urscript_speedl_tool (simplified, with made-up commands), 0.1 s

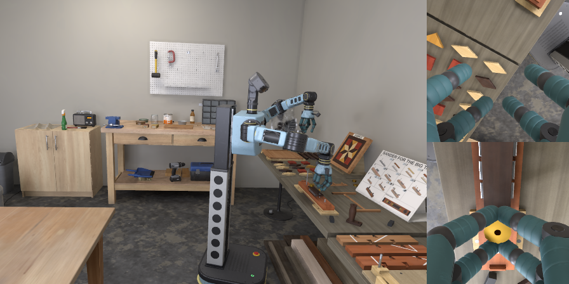R 612 562 1526, 0 100 0, 100 0 7, 0, tips 19 -5 130, 19 6 130, -19 6 130, -19 -5 130. L 627 313 1924, 0 100 -1, -84 0 -55, 48, tips 19 32 131, 19 -32 131, -19 -13 131, -19 12 131. Base. Camera 660, 1 21 98, 100 -4 0

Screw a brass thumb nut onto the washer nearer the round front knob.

right: speedl(in_tool([-0.003, 0.000, 0.006, 0.04, -0.01, 0.03]), a=5)
right: rq_move(255)
right: set_thumb([0.000, 0.000, 0.000])
right: set_index([0.000, 0.000, 0.000])
right: set_middle([0.000, 0.000, 0.000])
right: set_ring([0.000, 0.000, 0.000])
left: speedl(in_tool([0.000, 0.000, 0.000, 0.00, 0.00, 0.00]), a=5)
left: rq_move(145)
left: set_thumb([0.000, 0.000, 0.000])
left: set_index([0.000, 0.000, 0.000])
left: set_middle([0.000, 0.000, 0.000])
left: set_ring([0.000, 0.000, 0.000])
set_base([0.000, 0.000, 0.00])
